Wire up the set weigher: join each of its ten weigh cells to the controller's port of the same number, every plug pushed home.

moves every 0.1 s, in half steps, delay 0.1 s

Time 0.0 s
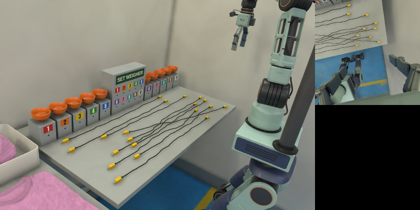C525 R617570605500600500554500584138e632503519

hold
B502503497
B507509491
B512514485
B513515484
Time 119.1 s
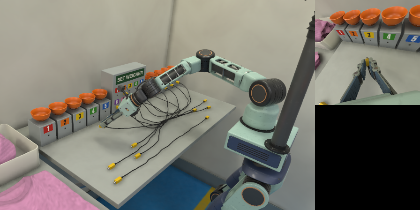C525 R453654514430571510514500599013e565583565

R442510457500538500500
R436508459500536500500e416524398
R430508460502536500500e421526386
R426510467502532500500e435524384
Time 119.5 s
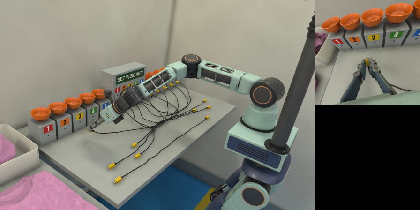C525 R440655505436571528541500591013e546587545

R429508479500524502500e451522399
R439508497500514502500
R453508510
R469504514
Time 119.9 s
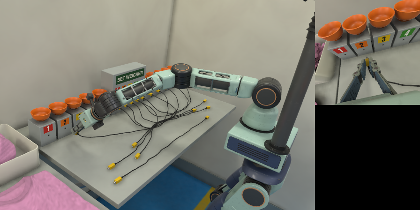C525 R425657500443572541558499582013e535592523

hold
hold
hold
hold
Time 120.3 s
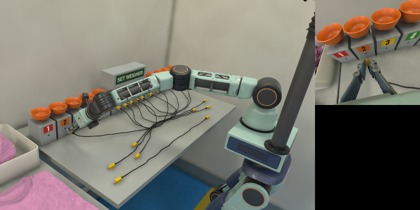C525 R422657502443571541558500582013e534593521

R489500507500502500500
R480498511
R479500514
R479500516
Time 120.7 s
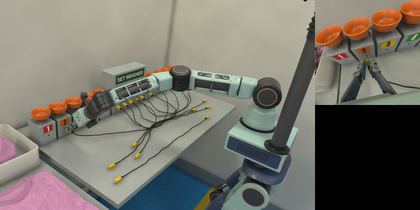C525 R419657503443571541558499581013e533593519

R476500521500500502500
R474500527
R476500527503500503500
hold
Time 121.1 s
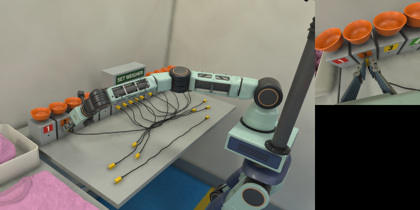C525 R416657505444572540558500581013e533593516

R490498511
R497498503501500504500
R499498502
R499498502
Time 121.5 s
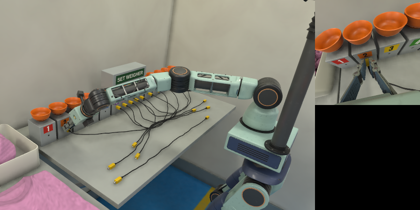C525 R416657506444572541558500581013e533593516

hold
hold
R499498502502500501515
hold
hold
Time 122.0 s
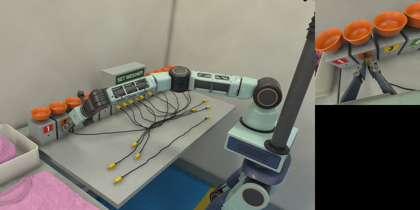C525 R416657506443571541558500581016e533593516

hold
R500502500
hold
hold
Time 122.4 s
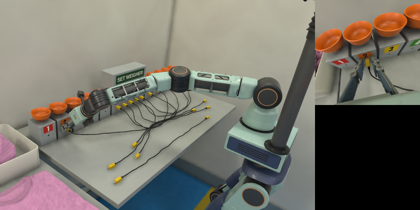C525 R416657506443571541558499581028e533593516

hold
R510486499e501498512
R523472502e508490533
R543464514
R558464526
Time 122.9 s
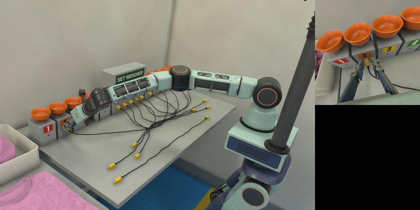C525 R418654506443571541558499581028e534592520

R573464541
R584470553498502499500e547470593
R590476560500508498500e551476586
R588478562500514498500e549476572
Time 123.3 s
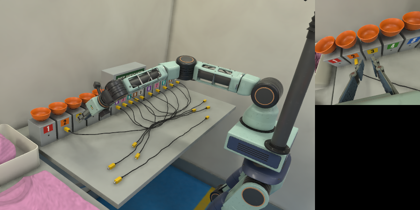C525 R433647514443571541558500581028e542585538

R588482562500516498500e547480562
R589486564500518498500e550482559
R589488566500520498500e551486555
R587490566501522498500e552486551
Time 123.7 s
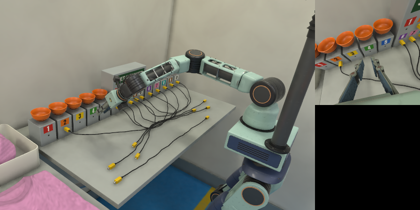C525 R453643527447571546566500575028e553580553

R587492566501522498500e551486545
R588492568500524498500e552486542
R586492569500524500500e554488540
R586496569502524500500e555490537
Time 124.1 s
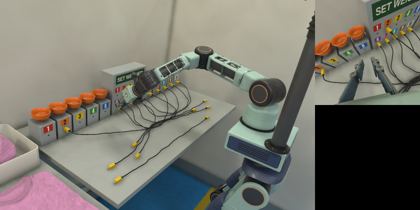C525 R472641541455571554577500564028e565578564

R586498569501526498500e552494532
R586498569500526498500e555494531
R586498571500528498500e560494532
R586500571500528498500e558488526
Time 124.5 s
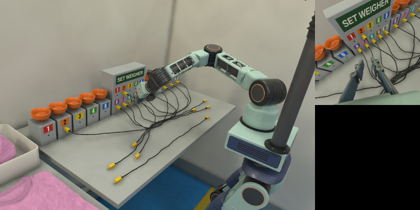C525 R490640556465571561587500549028e578576572

R582500570500526498500e558464518
R584502571502526500500e560462516
R584502569502526500500e560480516
R584504569500528498500e562494517
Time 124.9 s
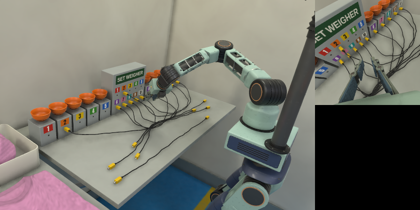C525 R509640571477571567595500532028e591570577

R582502570500526498500e564498515
R582504572500526500500e569496513
R582506572500526500500e567500510
R582506572500526500500e568502507
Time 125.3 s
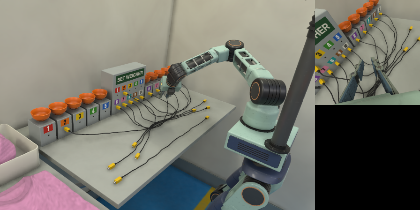C525 R527641587491571570599500513028e606569581

R582506572500526500500e565502504
R582508572502524500500e566498502
R580510568501522498500e560500499
R582510572500522498500e563502496
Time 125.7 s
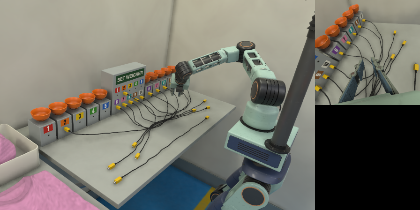C525 R545642602504571570600500494028e621569582

R581510572500522500500e561504495
R582512572500522500500e560504493
R580514570500520500500e558504491
R580516570502518500500e553506490
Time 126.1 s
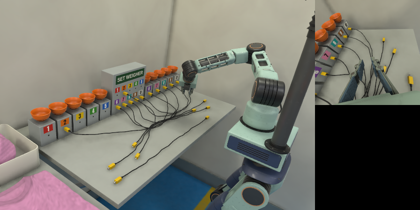C525 R563645618516571569597500478028e635570581

R580518570502516500500e549508489
R578520571500514500500e545508489
R580524570500512500500e546510488
R575528565e546512486
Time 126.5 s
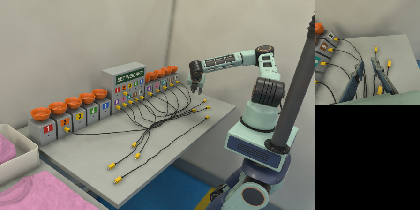C525 R580649633524571566594500466028e646572579

R566530557502502500500e542514487
R556532548e534518489
R538534534e523518494
R521532519e510520499
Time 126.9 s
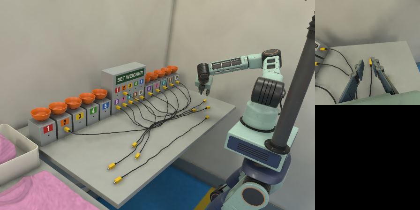C525 R595655646527571566593500463028e654575576

R508518506
R502506501
hold
hold
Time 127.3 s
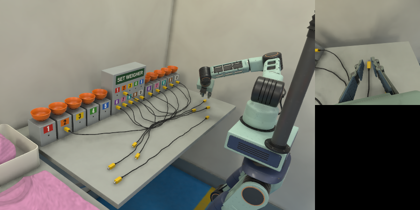C525 R598660649527570566593500463028e656578576

hold
R500516500500502500500
R500532500
R498532500500502500500
R500524500
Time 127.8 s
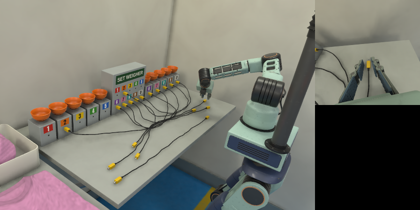C525 R598663649527570566592500462028e655579577

R500516500
R500512498
hold
R500502500
